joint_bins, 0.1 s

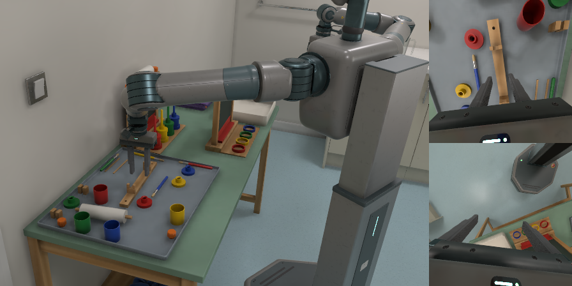R joints 104 75 -90 131 -79 97 -123, 423 -384 1110, 1 0 -100, 0 100 0, 128. L joints 86 64 -117 95 85 -59 -20, 544 485 823, 0 -1 -100, 79 61 0, 48. Torso joints 770. Base. Camera -665 1206 1671, 66 -60 -46, -65 -76 6

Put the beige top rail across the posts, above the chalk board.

128 128 128 128 128 128 128 255 123 126 128 125 127 132 128 95 128 128 128 128
